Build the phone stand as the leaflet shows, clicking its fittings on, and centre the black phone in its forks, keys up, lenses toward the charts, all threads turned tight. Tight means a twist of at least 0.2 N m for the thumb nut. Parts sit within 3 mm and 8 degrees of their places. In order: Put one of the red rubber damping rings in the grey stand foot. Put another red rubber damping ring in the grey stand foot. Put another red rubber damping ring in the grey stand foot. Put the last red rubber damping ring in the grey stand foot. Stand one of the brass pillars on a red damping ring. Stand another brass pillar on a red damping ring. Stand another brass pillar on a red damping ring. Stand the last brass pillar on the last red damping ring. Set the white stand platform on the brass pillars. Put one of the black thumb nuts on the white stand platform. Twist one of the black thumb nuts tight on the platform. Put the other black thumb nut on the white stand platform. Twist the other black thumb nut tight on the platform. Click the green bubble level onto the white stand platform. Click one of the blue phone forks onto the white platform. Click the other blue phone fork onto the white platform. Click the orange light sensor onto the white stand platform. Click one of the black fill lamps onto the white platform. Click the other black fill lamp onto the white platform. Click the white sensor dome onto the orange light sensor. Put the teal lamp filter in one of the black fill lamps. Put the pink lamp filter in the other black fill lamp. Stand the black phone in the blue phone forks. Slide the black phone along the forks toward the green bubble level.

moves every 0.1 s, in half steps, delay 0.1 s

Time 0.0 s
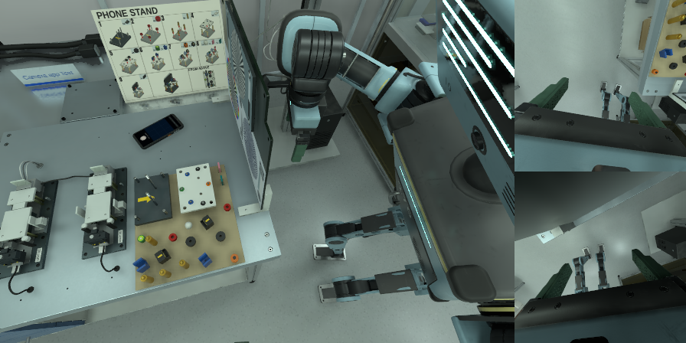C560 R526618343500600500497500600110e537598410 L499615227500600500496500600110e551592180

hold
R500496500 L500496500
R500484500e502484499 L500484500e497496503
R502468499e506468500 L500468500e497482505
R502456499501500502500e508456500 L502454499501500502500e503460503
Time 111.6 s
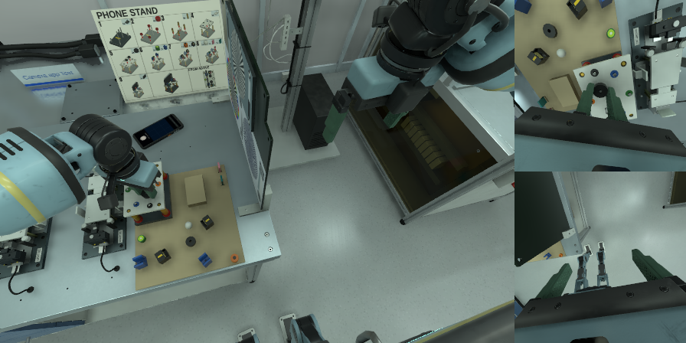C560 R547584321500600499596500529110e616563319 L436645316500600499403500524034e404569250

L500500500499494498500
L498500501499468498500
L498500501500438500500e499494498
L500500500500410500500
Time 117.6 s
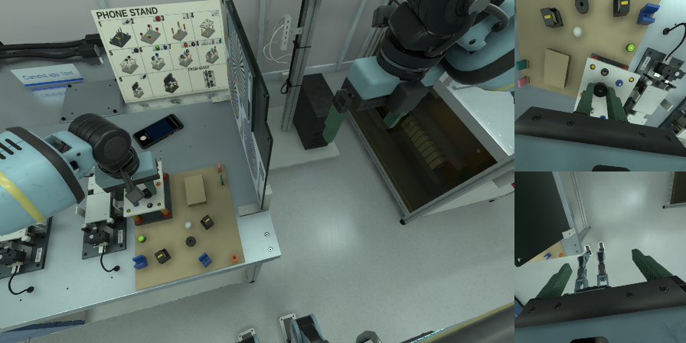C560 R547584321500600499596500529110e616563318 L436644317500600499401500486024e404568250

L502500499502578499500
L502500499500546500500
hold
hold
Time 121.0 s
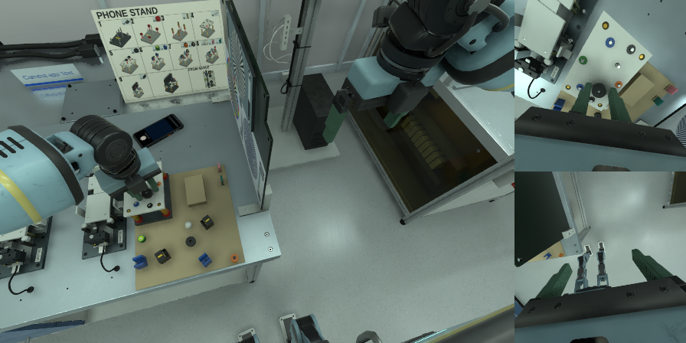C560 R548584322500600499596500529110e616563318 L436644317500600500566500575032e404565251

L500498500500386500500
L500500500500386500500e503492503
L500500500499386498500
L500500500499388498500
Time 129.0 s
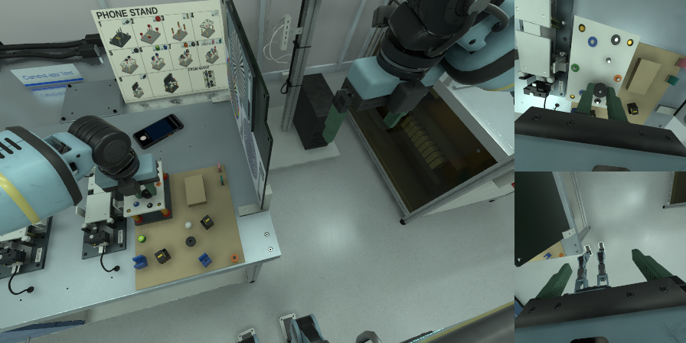C560 R547584321500600499596500529110e616563319 L436644316500600501600500506024e404566250

L502500501502614499500e499502498
L502500501502612499500
L502500501502612501500
L501500502502614501500e500502500
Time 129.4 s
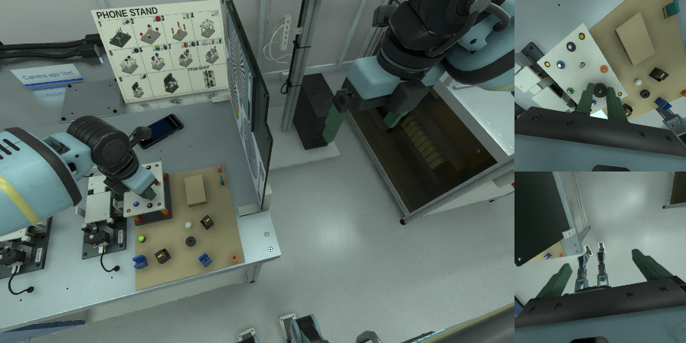C560 R547584321500600499596500529110e616563318 L436644316501600500571500430024e404567250

L501500502502614501500
L501500502502614501500
L501500502502612499500e501502502
L501500502502612499500
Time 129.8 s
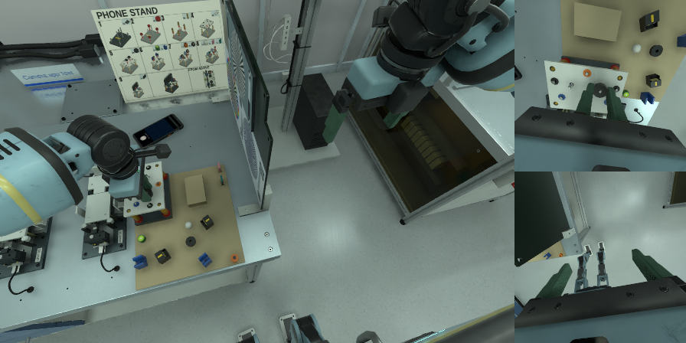C560 R547584321500600499596500529110e616563318 L436644316501600499496499400024e404568250

L501500502504610499500
L501500502504604499500e498502499
L501500502504582499500
L501500502504548499500
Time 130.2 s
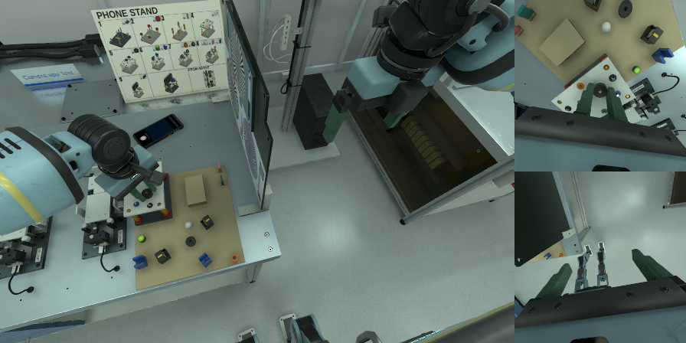C560 R548584321500600499596500529110e616563319 L436644316501600498431499428024e404568250

L501500502502522499500
hold
hold
L501500502502512499500
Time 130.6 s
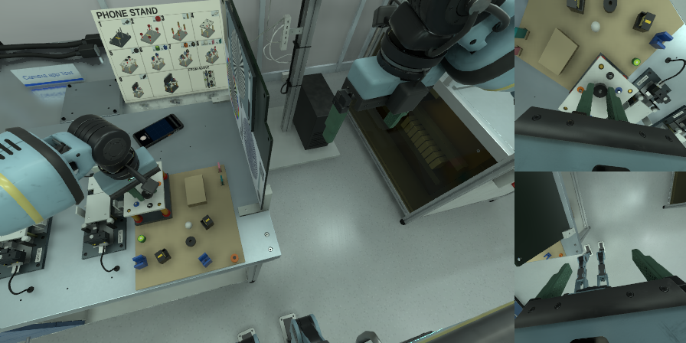C560 R547583321500600500596500529110e616563319 L436644316501600499425500434024e404568250

L501500502502520499500
L501500502502526499500
L501500502502528499500
L501500502500520500500
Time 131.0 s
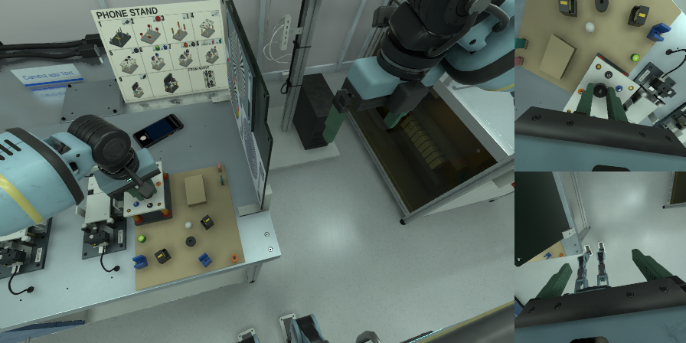C560 R547584321500600499596500529110e616563319 L436644316500600499415500447024e404569250

hold
hold
L501500502501502498515
L501500502501502498508
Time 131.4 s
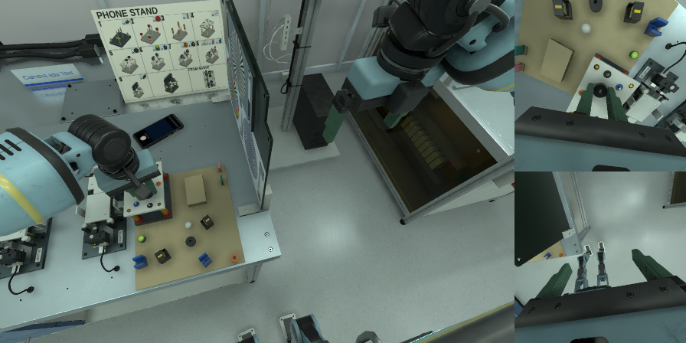C560 R548584321500600499596500529110e616563319 L436644316501600499414500450025e404569250

hold
hold
hold
hold
L500500500500500500481
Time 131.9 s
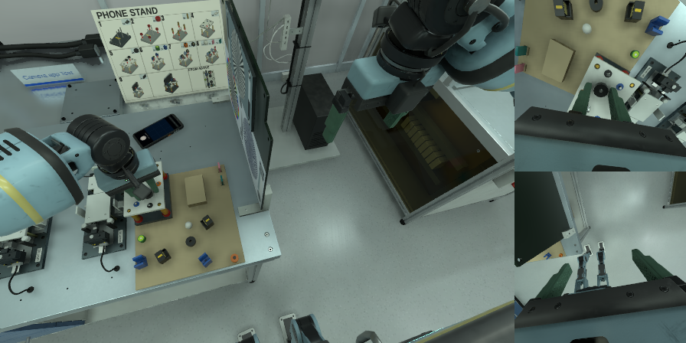C560 R548584321500600499596500529110e616563319 L436644317501600499413501450032e403569250

hold
hold
hold
L502500501500506500500
L502500501500514500500
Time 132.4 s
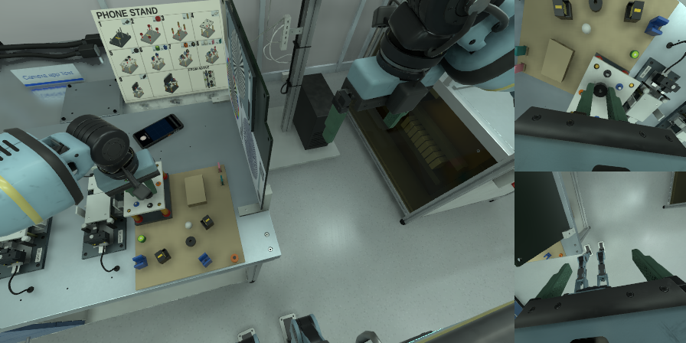C560 R547584321500600499596500529110e616563319 L436644316501600499413501451024e403569250

L502500499500526500500
L502500499501536502500e502494501
L502500499501532502500
L502500501500520500500
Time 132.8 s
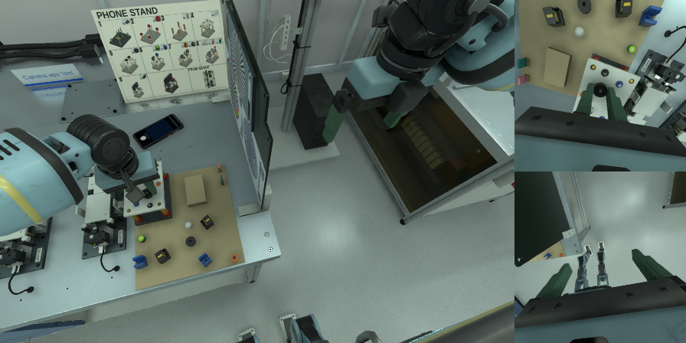C560 R547583322500600500596500529110e616563318 L436644316501600499405501468024e404568250

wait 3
L502500499500504500500
hold
hold
L502500501500504500515
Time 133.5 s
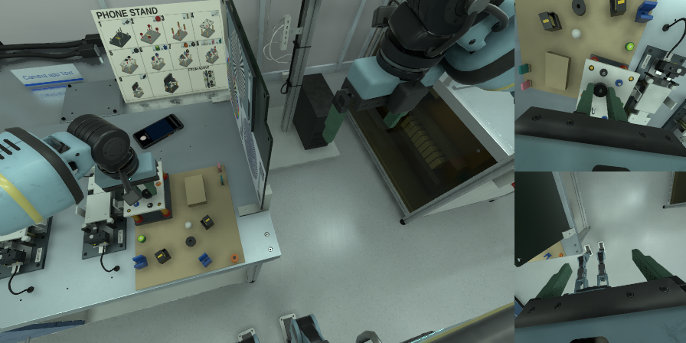C560 R547584322500600499596500529110e616563318 L436644316501600499404501471024e404568250

L502500501500504500508
hold
hold
hold
hold
